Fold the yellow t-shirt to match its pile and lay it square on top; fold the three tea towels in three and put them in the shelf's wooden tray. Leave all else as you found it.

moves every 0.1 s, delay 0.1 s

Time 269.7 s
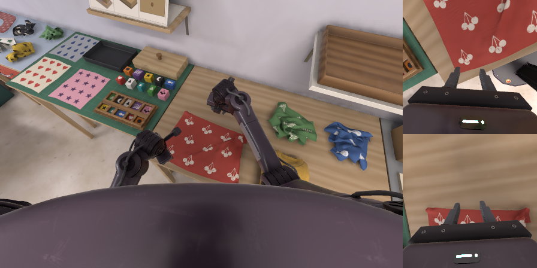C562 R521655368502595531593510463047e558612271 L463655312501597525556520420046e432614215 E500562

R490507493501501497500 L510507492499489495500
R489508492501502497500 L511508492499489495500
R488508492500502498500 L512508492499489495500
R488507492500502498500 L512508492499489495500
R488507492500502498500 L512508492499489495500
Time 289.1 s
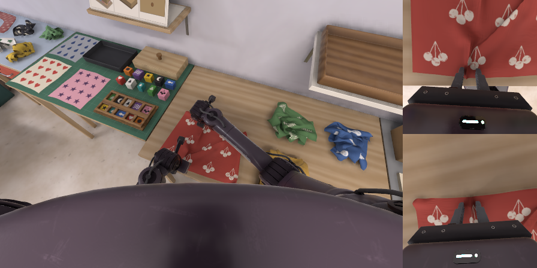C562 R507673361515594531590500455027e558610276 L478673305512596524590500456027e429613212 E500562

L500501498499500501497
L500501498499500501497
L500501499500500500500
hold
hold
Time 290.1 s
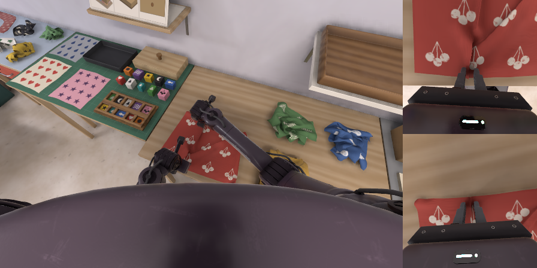C562 R507673361515594531590500455019e558610276 L478673305512597523590500456018e429613213 E500562

hold
hold
R501501499500500500496 L500501498500500501496
hold
hold
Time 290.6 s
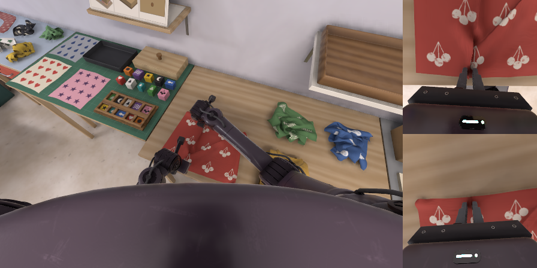C562 R507673361515594531590500456012e558610276 L478673305511596524590501456012e428613213 E500562

hold
R501501499500500500497 L500501499499500500497
hold
hold
hold
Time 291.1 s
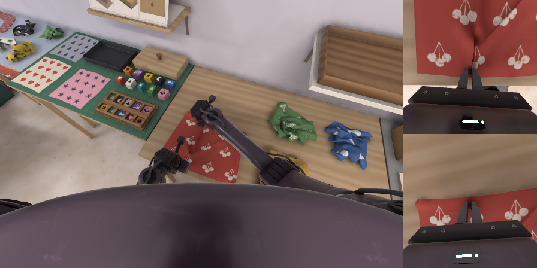C562 R507673361515594531590500456008e558610276 L478673305511597523590500456008e429613213 E500562

R501501499500500500497 L500501498500500500497
hold
R501501500500500500504 L500501498500500500504
hold
R501501499500500500495 L500501499500500500495
hold
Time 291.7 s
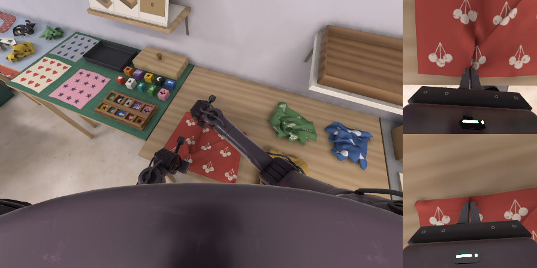C562 R508673361515594531590501456003e558610276 L478673305512597523590500456003e429613212 E500562

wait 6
L500501498
hold
R501501499
hold
hold
R502499499 L500500498500501500500
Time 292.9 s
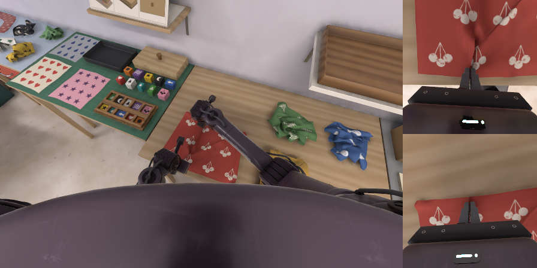C562 R508673361515594531590501456002e558610276 L478673305512597524590500456002e429613212 E500562

R502497499 L500498499
R501495499500501500500 L500495499500501501500
R501494499500502500500 L500493499
R501493499 L500493500501501500500
R501492499500501500500 L500493500500502500500
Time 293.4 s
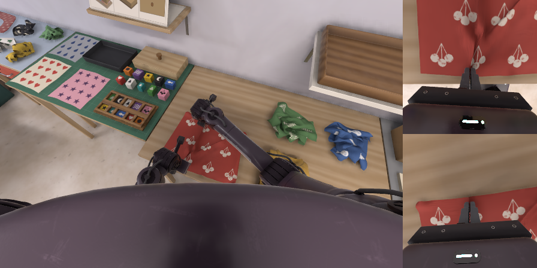C562 R508671361515594531589500454002e558610275 L478671304511597523589501455002e428612212 E500562

R502491498500502500500 L500491500500502500500
R503490498 L499490500
R503490498501502500500 L499490500501502500500
R503489498501502500500 L499489500501503500500
R504487497501504501500 L498487501501504501500
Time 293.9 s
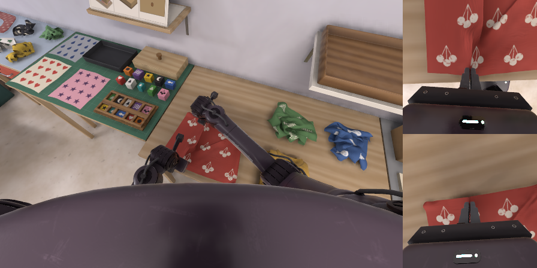C562 R509666360516594531587501451002e559610275 L477666305512596524587501451002e430612211 E500562

R507486496501507502500 L496486503502507502500
R509485495501509502500 L495485504502509502500
R511483495501509501500 L495484505502508501500
R511483493501509502500 L495482506503508501500
R512482493502509502500 L494482507503509502500
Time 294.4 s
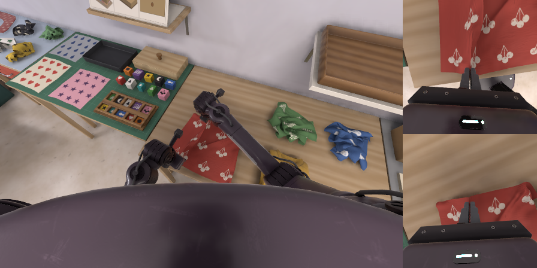C562 R513658358517594530580505440002e561612272 L475658307514596525580504440002e435612209 E500562

R513483492502510502500 L494483508503510502500
R513484491502511503500 L494484509503511503500
R512484491503511505500 L494484510504512504500
R513484490503512505500 L494484511504512504500
R512485488503513505500 L494485511504512504500
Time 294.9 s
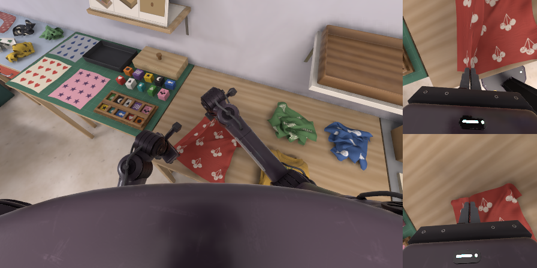C562 R520649354517594531566513426002e566613268 L471649313514595528565513425002e445614210 E500562

R512486487503513505500 L495486513504513504500
R512488487503512505500 L495488513504513504500
R511489488503511506500 L496489513504512504500
R509490488503511506500 L497490512504511505500
R508491487503511506500 L497491513504510505500
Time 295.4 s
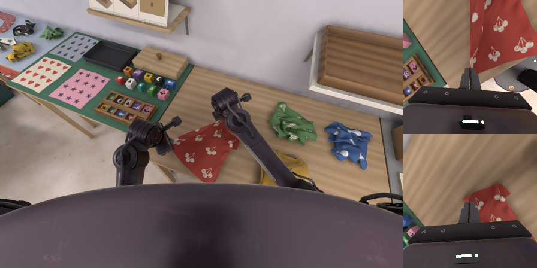C562 R526642348514594533545523414002e571615261 L468642320514594532545523413002e454615216 E500562

R508492487503510506500 L498492513504510505500
R507493487503510506500 L499493512504511505500
R506494488504510506500e505502485 L499494511505510505500
R505495490504509506500e505501486 L500494510504510505500
R503496491503508505500e505500489 L500495509503508504500
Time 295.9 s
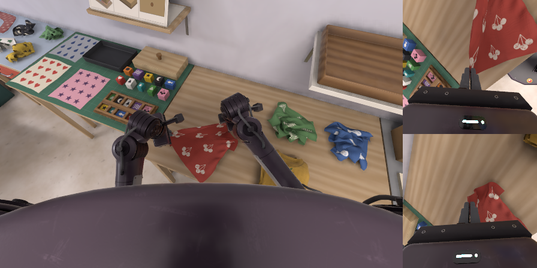C562 R530638341509593536524533409002e575616253 L467639327511592537524533409002e453617223 E500562

R503496491502506504500e505500491 L500497508503506503500
R503497492502505504500 L500498507503505503500
R502497493502505504500 L500497506503505503500
R502498493502504503500 L500497505502505503500
R502498494502504503500 L500498505502504503500
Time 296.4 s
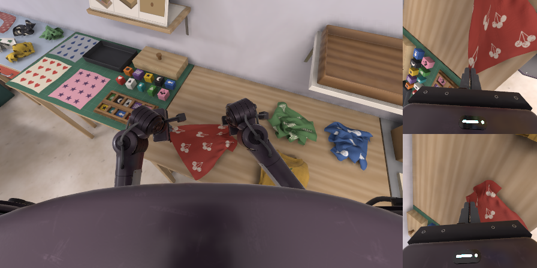C562 R532637337506592539511538408002e578616247 L468637332510591540511539409002e450618228 E500562

R501499495502504503500 L501499504502504503500
R501499495502504503500 L501499503502504502500
R501499496502503502500 L501499503502503502500
R500499496501503502500 L500499502501503502500
hold
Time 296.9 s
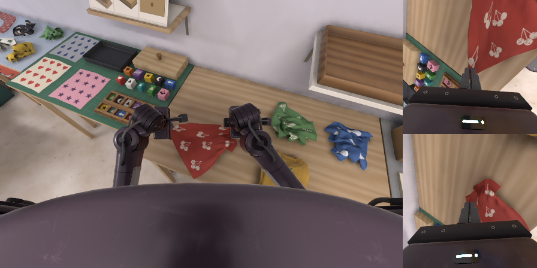C562 R532637335504591542503542409002e581615243 L468637335509590542503542409002e446619231 E500562

hold
L500499499
R500499499
hold
B499501499
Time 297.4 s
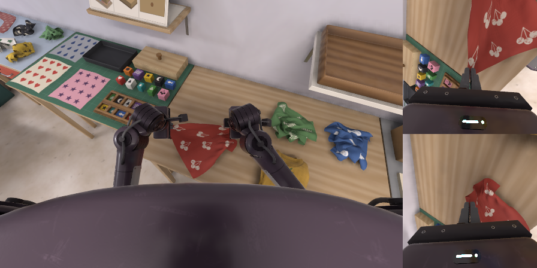C562 R532637335504591542502542409002e581615243 L468637335509590542502542409002e447619231 E500562

B494505494
B485512486
R499498497501500500500 B476519478
B468526471
B462532465
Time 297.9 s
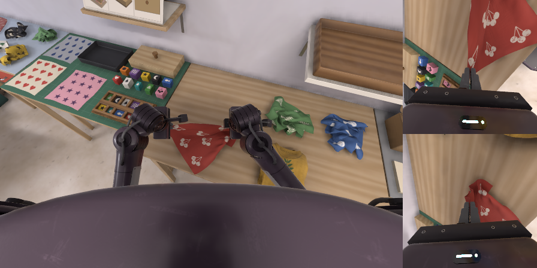C562 R532637334503591542502542409002e581615244 L468637334508590542502542409002e447619230 E500562

B457537460
B453540456
B452541454
B452541453
B453540455
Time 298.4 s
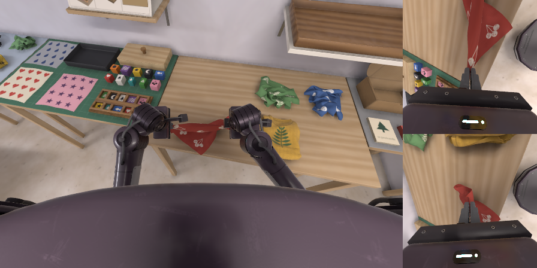C562 R532636335503591542502542409002e583615247 L468637335509590542502542409002e449619233 E500562

B455538458
B460534462
B467528468
B474522475
B481515483
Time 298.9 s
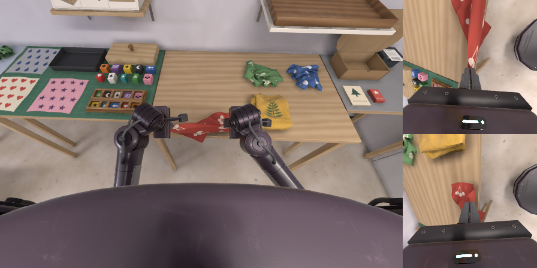C562 R533636336504590543502542410002e582616246 L468637336509590542502542409002e449619234 E500562

B490508491
hold
hold
hold
hold
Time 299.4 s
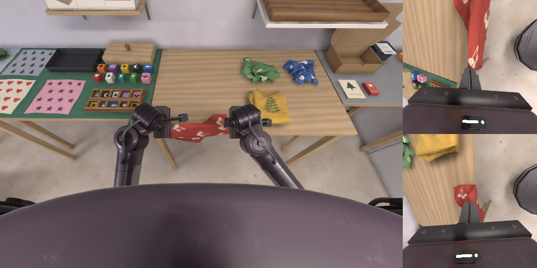C562 R532637335503591542502542409002e580615243 L468637335509590542502542409002e447619231 E500562

hold
hold
hold
hold
hold
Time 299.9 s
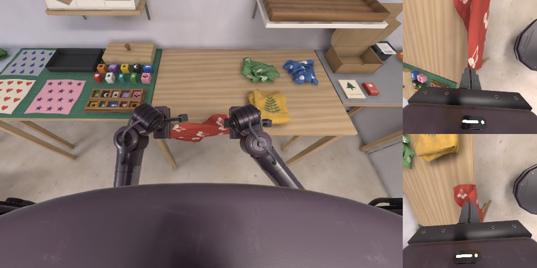C562 R533637335503591542502542409002e581615243 L468637335509590542502542409002e447619231 E500562

hold
hold
hold
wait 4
B496500500
B484500501
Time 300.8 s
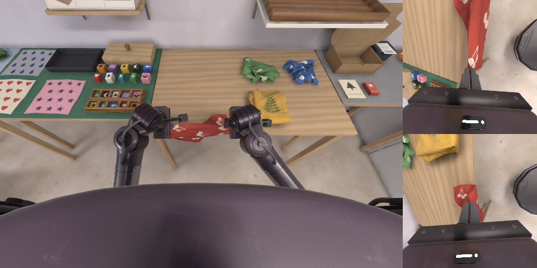C562 R533637335503591542502542409002e581615243 L468637335509590542502542409002e447619231 E500562

B468501503
B456501504
B452501503
B458501503
B471501502
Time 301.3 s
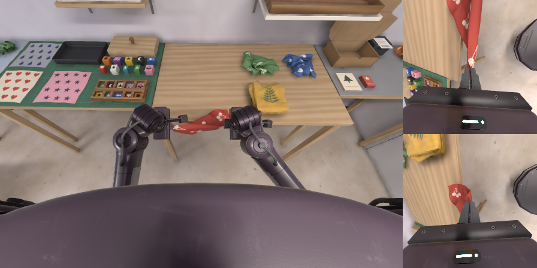C562 R533636335504590543502543410002e582615246 L468636334509590543502543410002e447619234 E500562

hold
hold
hold
hold
hold
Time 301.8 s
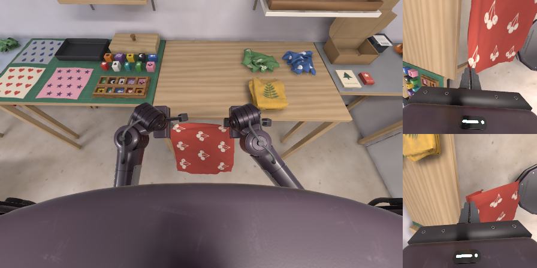C562 R533637335503591542502542409002e580615241 L468637335509591541502541409002e447619230 E500562

hold
hold
hold
hold
hold
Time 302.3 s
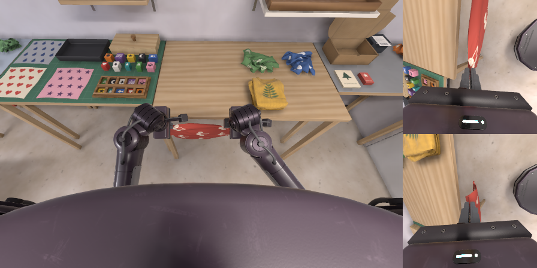C562 R532637335503591542502542409002e581615243 L468637335509590542502542409002e447619231 E500562

hold
hold
hold
hold
hold
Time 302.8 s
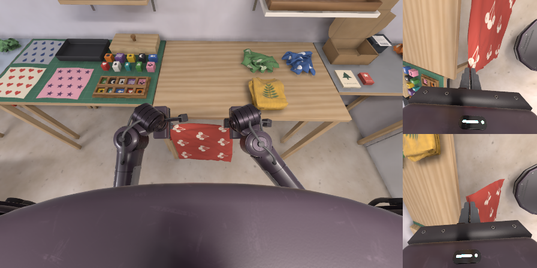C562 R533637335503591542502542409002e581615243 L468637335509590542502542409002e447619231 E500562

hold
hold
hold
hold
hold
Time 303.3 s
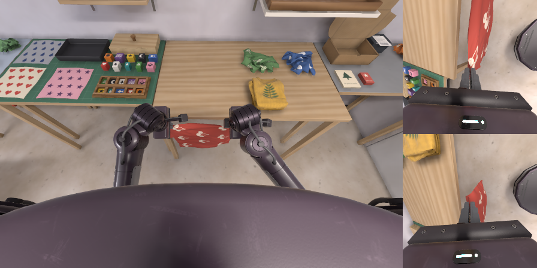C562 R532637335503591542502542409002e581615243 L468637335509590542502542409002e447619231 E500562

hold
hold
hold
hold
hold
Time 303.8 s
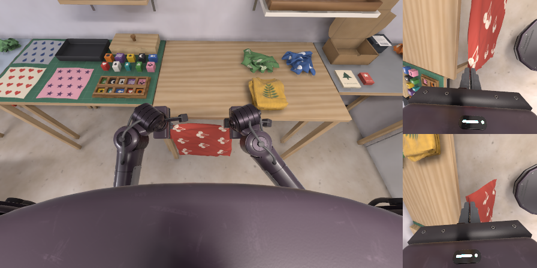C562 R533637335503591542502542409002e581615243 L468637335509590542502542409002e447619231 E500562

hold
hold
hold
hold
hold
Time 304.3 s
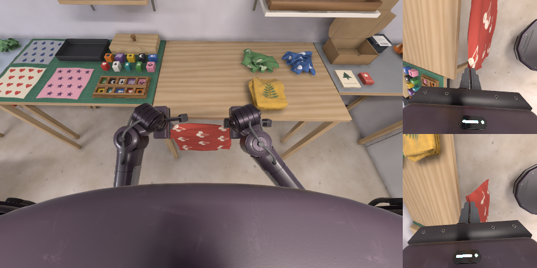C562 R533637335503591542502542409002e581615243 L468637335509590542502542409002e447619231 E500562

hold
hold
hold
hold
hold
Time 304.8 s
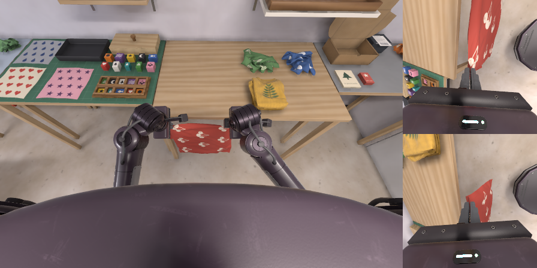C562 R533637335503591542502542409002e581615243 L468637335509590542502542409002e447619231 E500562

hold
hold
hold
hold
hold
